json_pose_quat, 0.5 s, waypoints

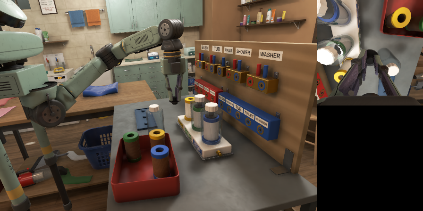R 734 -45 201, -1 0 -100, -100 -4 1, 16. Base. Camera 597 -746 435, 9 93 -35, 99 -13 -9
{"arm": {"position": [0.734, -0.045, 0.201], "rotation": [0.005, 0.723, -0.691, -0.002], "gripper": 0.016}, "base": [0.000, 0.000, 0.000]}

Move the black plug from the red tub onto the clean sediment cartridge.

{"arm": {"position": [0.817, 0.046, 0.197], "rotation": [0.001, 0.794, -0.608, -0.002], "gripper": 0.000}}
